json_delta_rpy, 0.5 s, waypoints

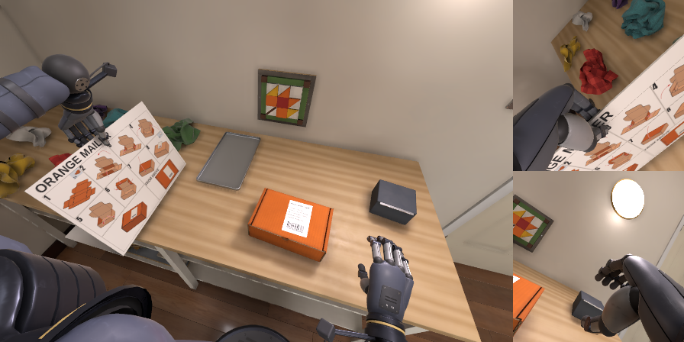R 398 -146 162, 80 6 -60, 60 -4 80, 60, tips 15 9 125, 21 84 125, 4 84 125, -12 84 122, -27 86 109. L 404 620 271, 0 -17 -99, -2 -98 17, 0, tips 16 -40 123, 20 -53 125, 5 -51 125, -12 -49 120, -27 -54 108. Base. Camera 125 30 659, 63 25 -73, 37 -93 0

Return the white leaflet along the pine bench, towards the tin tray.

{"right": {"position": {"x": -0.2, "y": -0.2, "z": 0.0}, "thumb": {"thumb_x": 0.1, "thumb_y": -0.7, "thumb_z": 0.0}, "index": {"index_x": -0.1, "index_y": -0.2, "index_z": 0.0}, "middle": {"middle_x": 0.0, "middle_y": 0.2, "middle_z": 0.0}, "ring": {"ring_x": 0.0, "ring_y": 0.2, "ring_z": 0.0}, "little": {"little_x": 0.1, "little_y": 0.0, "little_z": 0.0}}, "left": {"position": {"x": -0.1, "y": 5.0, "z": 52.7}, "rotation": {"roll": -0.1, "pitch": 0.2, "yaw": 0.0}, "grip": 0.01, "thumb": {"thumb_x": 4.2, "thumb_y": -35.2, "thumb_z": -20.4}, "index": {"index_x": 0.0, "index_y": 21.3, "index_z": -11.1}, "middle": {"middle_x": 0.2, "middle_y": 12.9, "middle_z": -7.6}, "ring": {"ring_x": 0.1, "ring_y": 1.2, "ring_z": 0.4}, "little": {"little_x": 0.0, "little_y": 0.2, "little_z": -0.1}}}
